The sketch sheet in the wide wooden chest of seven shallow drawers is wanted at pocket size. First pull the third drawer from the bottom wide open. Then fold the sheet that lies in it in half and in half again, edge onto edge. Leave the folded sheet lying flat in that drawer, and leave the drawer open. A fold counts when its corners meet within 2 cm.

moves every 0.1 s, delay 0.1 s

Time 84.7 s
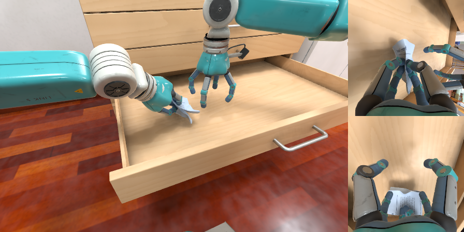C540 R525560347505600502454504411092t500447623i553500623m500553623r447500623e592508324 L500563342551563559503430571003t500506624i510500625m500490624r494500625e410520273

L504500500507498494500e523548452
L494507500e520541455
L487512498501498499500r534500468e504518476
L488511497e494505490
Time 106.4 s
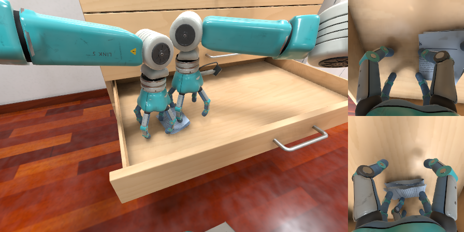C540 R509571344506600502454505411092t500447623i553500623m500553624r447500624e576516325 L484577332494600498537504593067t500540623i540500623m500460623r460500623e435503287

L500500499
L500501499
hold
hold
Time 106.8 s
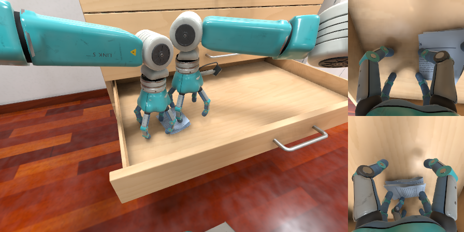C540 R509571344506600502454505411092t500447623i553500623m500553624r447500624e576516325 L484577332495600498537504593067t500540623i540500623m500460623r460500623e435504287

hold
R503494500 L498493499
R505490501 L496486499500499499500
R505489501 L493482500500496498500
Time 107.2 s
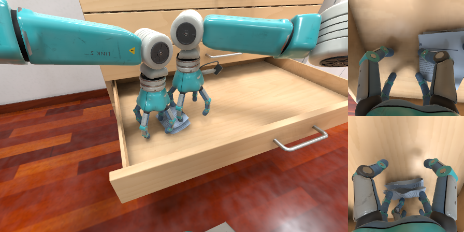C540 R510569344506600502454505411092t500447623i553500623m500553624r447500624e577515325 L483574332495600498536503593066t500539623i540500623m500460623r460500623e432503287

R504490501 L492483500501494498500
R503493501 L491484501501493497500
L492485501501494497500t500501500
L495491501501496499500
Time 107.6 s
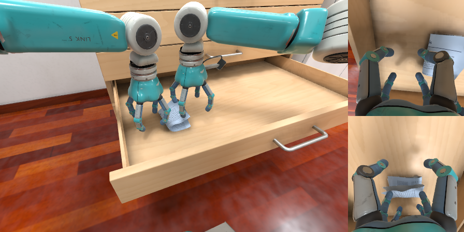C540 R511566344506600502454505411092t500447623i553500623m500553624r447500624e578514326 L480568332500600499528501596066t500539623i540500623m500460623r460500623e424501288

L498496500
L500498500500500500500
hold
R500500500 L500499500
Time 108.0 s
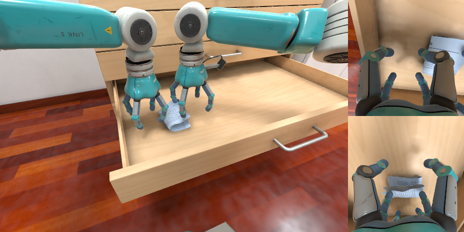C540 R511566344506600502454505411092t500447623i553500623m500553624r447500624e578514326 L480567333500600500526500596067t500540623i540500623m500460623r460500623e424501288

R500505502500498500500 L499503501501502498500
R500510503500496500500 L498508502502504496500
R500512504500495500500 L498509502502505496500
R501512504500495500500 L498509503502505496500
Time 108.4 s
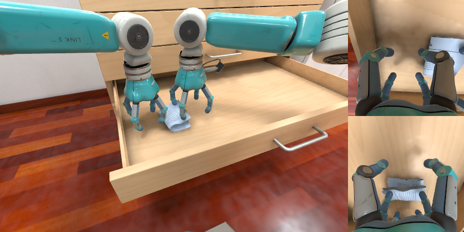C540 R511571346506600502459504409092t500447623i553500623m500553624r447500624e578515325 L479570334504600502531497595067t500540623i540500623m500460623r460500623e422503287

R501511502 L499509503502504497500
R500509501 L499509503501503498500
R500508501500499500500 L501509502499503498500
R500507501 L501509501499503499500
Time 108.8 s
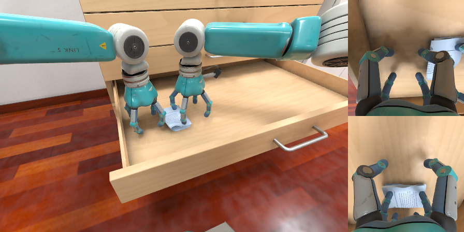C540 R511576347506600502462504408092t500447623i553500623m500553624r447500624e577516325 L479575335508600502536495593067t500540623i540500623m500460623r460500623e422505286

R500504501
L501500500500501500500
hold
hold
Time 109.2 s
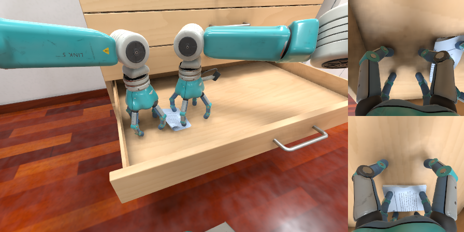C540 R511577347506600502462504408092t500447623i553500623m500553623r447500624e577516324 L479577335509600501538495592067t500540623i540500623m500460623r460500623e424505286

hold
Rm500499499r500500499
R501500499
hold
R500500500
hold
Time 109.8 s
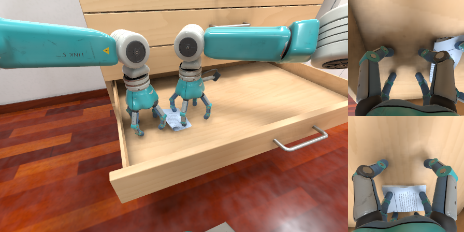C540 R511577347506600502462504408092t500448623i553500623m500553622r447500622e577516324 L479577335508600502538495592067t500540623i540500623m500460623r460500623e424505286

Rm500499501
Rr500500501
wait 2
L503498500500498499500
L506497501501496499500
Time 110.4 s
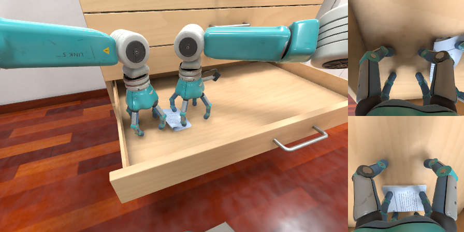C540 R511577347506600502462504408092t500448623i553500623m500553623r447500623e577516324 L479576335509600502537495593067t500540623i540500623m500460623r460500623e424505286

R500501500 L508497502501495499500
L508497502501496499500
R501500499 L506497501501497499500
L505497501501499499500
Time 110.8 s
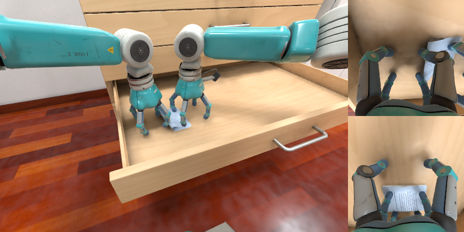C540 R511577347505600502462504408092t500448623i553500623m500553623r447500623e577516324 L482576336510599504531493595067t500540623i540500623m500460623r460500623e426505286

L505497502
L505498502501501499500
L505498502501502499500t500501500
R499501499 L505499502501502499500
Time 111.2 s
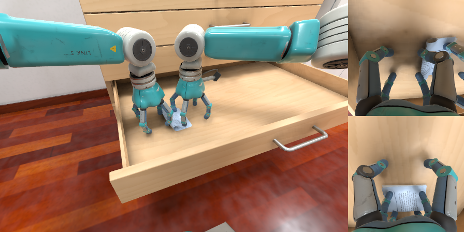C540 R511577347506600502462504408091t500448623i553500623m500552623r447500623e577516324 L484575337511599505532492594066t500539623i540500623m500460623r461500623e427505286

L506499502501502499500
R499500499 L506499502501502499500t500502500
Rm500501500 Lr498500500
hold
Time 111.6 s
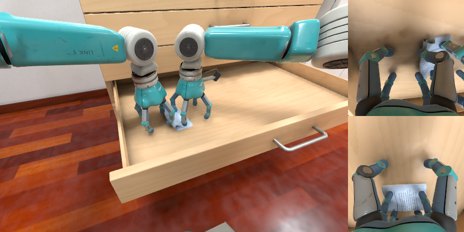C540 R511577347506600502461504408090t500447623i553500623m500551623r448500623e577516324 L486575338513599506534490593066t500539623i540500623m500460623r462500623e428505287

Rm500502500 Lt500503501r497500500
hold
Rm500503500r499500500
Lr496500501
Lt500503500
Rm500503500r498500500
Lt500503500r496500501
Rm500504500
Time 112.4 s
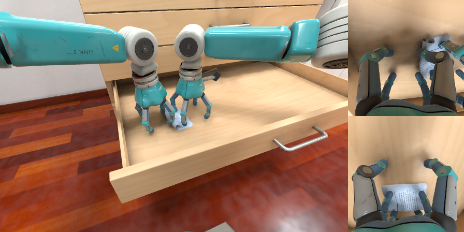C540 R511577347506600502461504408091t500447623i553500623m500552623r448500623e577516324 L486575338513599506534490593067t500540623i540500623m500460623r461500623e428505287

Lt500503501r495500501
hold
hold
Rr497500500 Lt500504500
Rm500505500 Lr495500500
hold
Rm500505499 Lr495500500
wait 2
Lt500502501
Rm500501500
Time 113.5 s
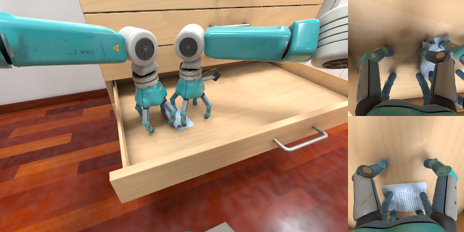C540 R511577347506600503461505408095t500448623i553500623m500556623r447500623e577516324 L486575338513599506534490594067t500540624i540500623m500460623r458500623e428505286

Rm500499500r496500499
R499501498 Lt500502500r499500501
hold
Rm500498501 Lr500500501
Rm500498501 Lr501500500
Rm500497501r497500500
Lr501500499
Rm500497501r497500501 Lr501500499
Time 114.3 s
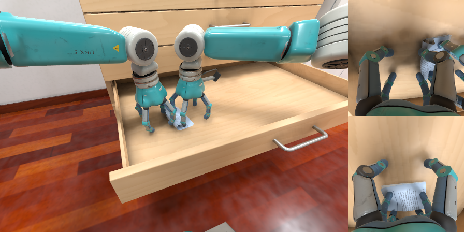C540 R511577347506600502461504408094t500448623i553500623m500555623r447500623e577516324 L486575338513599506534490594067t500540623i540500623m500460623r459500623e428505286

Rm500496501
Lt500502500r501500500
Rm500496500
hold
R500500499m500495500
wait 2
Rr497500500 Lt500502500
hold
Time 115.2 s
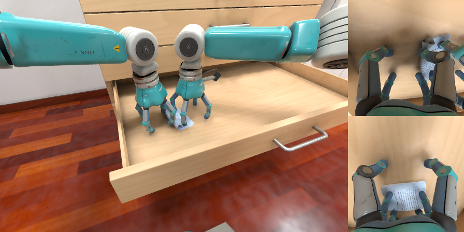C540 R511577347506600502461504408091t500447623i553500623m500552623r447500623e577516324 L486575338513599506534490593067t500540623i540500623m500460623r460500623e428505286

Rm500498500
hold
Rm500499500
hold
Lt500502501
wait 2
Rm500500501 L497498498499500501500
L493497497
Rr498500499 L491496496499500502500t500501500
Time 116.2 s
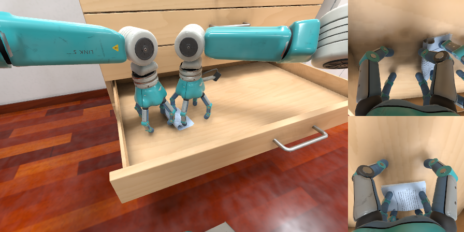C540 R511577347506600502462504408091t500447623i553500623m500552624r446500623e577516324 L485575337512599505534491594068t500541624i540500623m500460623r460500623e427505287

Rm500501500 L491496496t500499500
L492495496500499501500
L492496495500499501500
R500500499501500500500r500500501 L495497497499499501500
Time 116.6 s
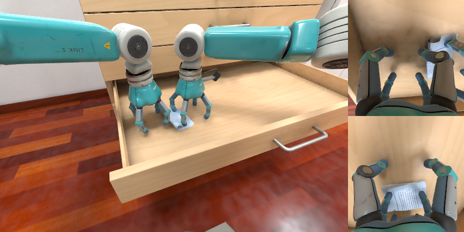C540 R511577347506600502462504408091t500447623i553500623m500552623r445500622e577516324 L481573336510599505533492594067t500540624i540500623m500460623r460500623e422504286

Rm500502500
R500500500
Rr501500500
R500498500500500500500
R500496500m500503500
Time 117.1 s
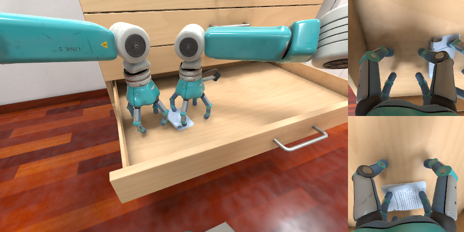C540 R511577347505600502462504408091t500447623i553500623m500552623r446500623e577516324 L481573335510599504533493594067t500540624i540500623m500460623r460500623e422504286

R500493500501499500500m500502499r501500500
R500489500m500501500
R500486500500499500500m500499500
R499485500
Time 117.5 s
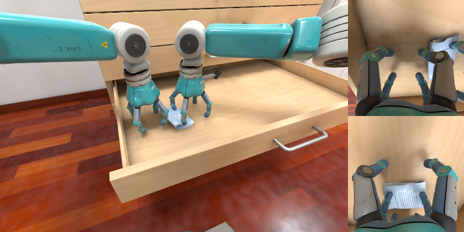C540 R511574347505600503463505407093t500447623i553500623m500554623r447500623e578515325 L481573335510599504533493594067t500540624i540500623m500460623r460500623e422504286

R499485499
R499484499
R499485500
R499490499
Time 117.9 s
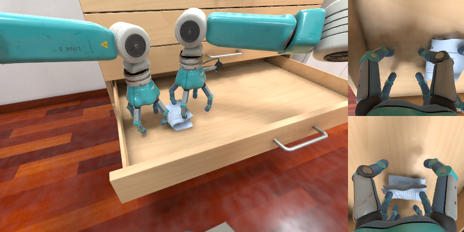C540 R511568347505600503463504407092t500448623i553500623m500553623r447500623e578513327 L481573335510599504533493594067t500540624i540500623m500460623r460500623e422504286

R500496499
hold
hold
R500494499
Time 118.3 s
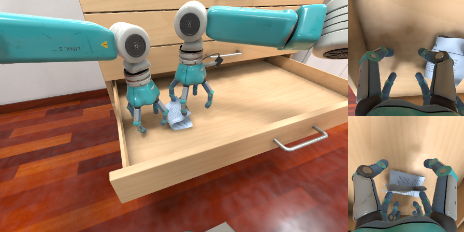C540 R511566347505600503463504407092t500448623i553500623m500553623r447500623e578512327 L481573335510599504533493594067t500540624i540500623m500460623r460500623e422504286

R499489499500501500500
R501484500500502501500
R505482501500502501500
R508482501500502500500
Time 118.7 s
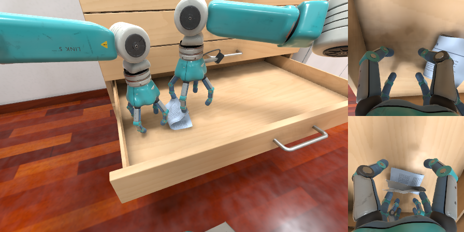C540 R511563347505600502462504408092t500448623i553500623m500553623r447500623e579511327 L481573335510599504533493594067t500540624i540500623m500460623r460500623e422504286

R508483501
R507485501500502500500
R506488501
R504493501
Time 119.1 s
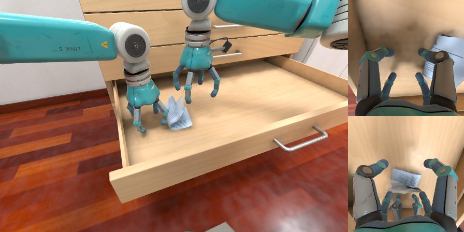C540 R514556347505600502459504409092t500448623i553500623m500553623r447500623e582508328 L481573335510599504533493594067t500540624i540500623m500460623r460500623e422504286

hold
hold
R500499499498504501500 L499497500500496501500t500502499i502500500m500498500r498500500
R501500500496509502500 L499496500500491501500t500510499i511500500m500490500r489500500
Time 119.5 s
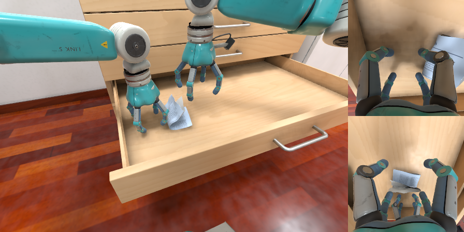C540 R515554348505600502458504409092t500448623i553500623m500553623r447500623e583508328 L481573335509599504532493594067t500540624i540500623m500460623r460500623e422504286

R503501500495513504500 L499495501499486501500t500512500i513500500m500487500r487500500
R503502500494515505500 L498495501499483501500t500510500
R504502500493516505500 L499495501499483501500
R503502500492516505500 L499495501499483501500
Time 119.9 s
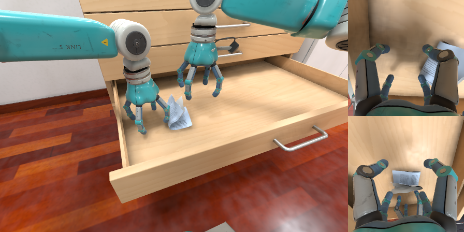C540 R516555348498600493441493420092t500448623i553500623m500553623r447500623e585510326 L480572336507600505511495599090t500552623i551500623m500448624r449500623e423504287

R503502500492516504500 L499495501499483501500
R503502500493516504500 L498495501499483501500
R504502500493516505500 L499496501499483501500
R504502500493516505500 L499497501499483501500
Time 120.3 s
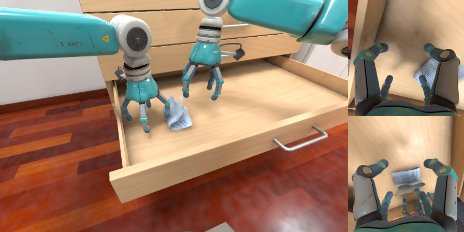C540 R517557348488598483424480438092t500448623i553500623m500553623r447500623e588512323 L479570336505600504485496599092t500553623i553500623m500447623r447500623e423504287

R503501500493515505500 L499498501499482501500
R503502500493515505500 L499499501499482501500
R504502500493516505500 L500501501499483501500
R503502500493516505500 L500502501499483501500
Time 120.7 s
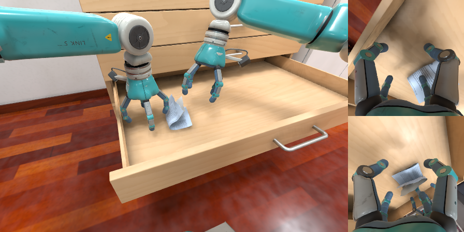C540 R518558348476594476414468461092t500448623i553500623m500553623r447500623e591515319 L479570337502600504459498591092t500553623i553500623m500447623r447500623e425505287

R503502500492516504500 L500503500499483501500
R503502500492516504500 L500505500499483501500
R504502500493516505500 L501506500499483501500
R504502499493516505500 L501505500499483501500
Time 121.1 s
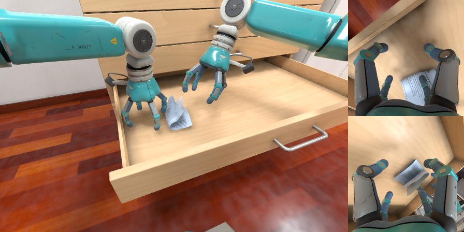C540 R519560348463589473410459487092t500448623i553500623m500553623r447500623e595518315 L479573337500600502437499577092t500553623i553500623m500447623r447500623e428506286

R504502499493516505500 L500505501499483501500
R503502499493515505500 L500505501499483501500
R503502500493515505500 L501504500499486501500
R503502500493516505500 L500502500499489501500
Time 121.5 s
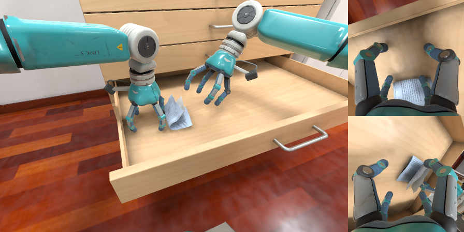C540 R520561348450583474413452513092t500448623i553500623m500553623r447500623e598521309 L479575337498600500419499559092t500553623i553500623m500447623r447500623e432507285

R504502499493516504500 L501500500500494500500
R503502499493516504500
R503502499493516505500 L500499500
R503502499493515505500
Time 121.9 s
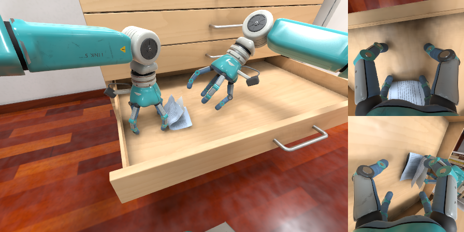C540 R521562348439576478423450540092t500448623i553500623m500553623r447500623e601524303 L479576338498600499415499552092t500553623i553500623m500447623r447500623e433507285

R503501499494513504500
R502501499496510503500
R501500499498506502500
hold
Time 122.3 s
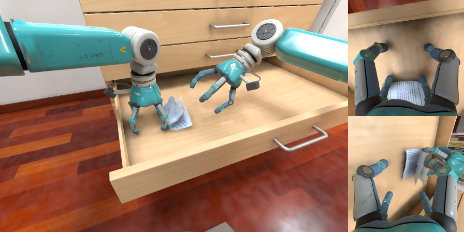C540 R522563348431571484435450556092t500448623i553500623m500553623r447500623e603526298 L479576338498600499415499553092t500553623i553500623m500447623r447500623e433507285

hold
Rt500509500i508500500m500508500r508500500
Rt500519501r513500501
Rt500513503i514500497m500514497r507500502
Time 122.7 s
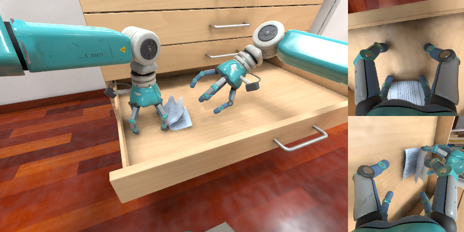C540 R522563348431571484435449557089t500456624i558500624m500558624r453500623e603526298 L479576338498600499415499553092t500553623i553500623m500447623r447500623e433507285

Rt500512502i514500496m500514496r506500502
Rt500513501i514500496m500514496r506500502
Rt500515499i514500495m500514495r508500501
Rt500516499i511500496m500511496r509500501
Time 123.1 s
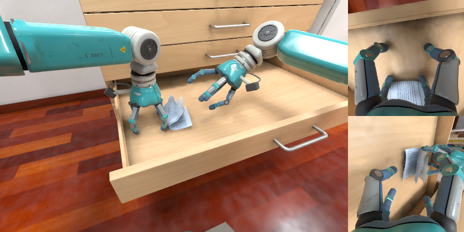C540 R522563348431571484435449557088t500473626i573500619m500574619r460500626e603526298 L479576338498600499415499553092t500553623i553500623m500447623r447500623e433507285

Rt500514497i509500496m500509496r509500500
Rt500509498i507500497m500507497r510500500
Ri506500498m500506498r510500500
Rt500502500i505500498m500505498r510500499
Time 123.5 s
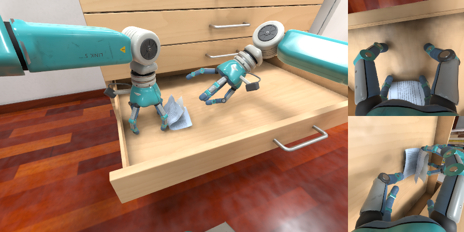C540 R522563348431571484435449557084t500486623i583500615m500584615r471500626e603526298 L479576338498600499415499553092t500553623i553500623m500447623r447500623e433507285

Ri505500498m500505498r510500499
Rt500499500i502500500m500502500r506500497
Ri507500495m500508495r510500498
Ri508500495m500508494r511500497
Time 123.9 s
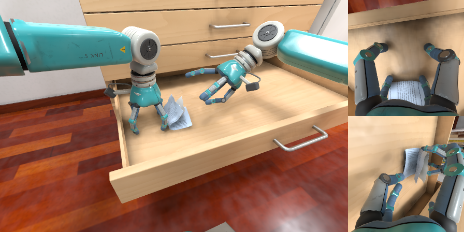C540 R522563348431571484435449557090t500486623i589500614m500589613r481500624e603526298 L479576338498600499415499553092t500553623i553500623m500447623r447500623e433507285

Ri508500494m500509493
Ri506500495r510500497
Ri504500497r510500496
Rr510500496
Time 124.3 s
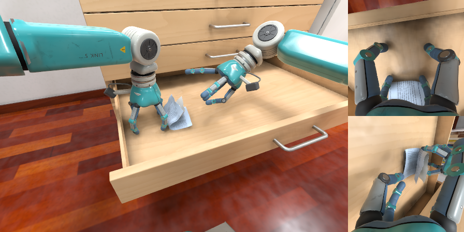C540 R522563348431571484435449557099t500485623i597500607m500598606r492500621e603526298 L479576338498600499415499553092t500553623i553500623m500447623r447500623e433507285

Ri501500499r508500496
hold
hold
Rr490500504
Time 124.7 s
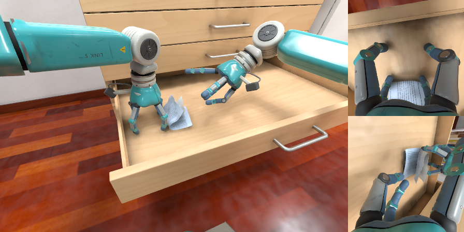C540 R522563348431571484435449557100t500485623i598500607m500598606r500500617e603526298 L479576338498600499415499553092t500553623i553500623m500447623r447500623e433507285

hold
Rr490500504
Rr491500503
Rr494500502
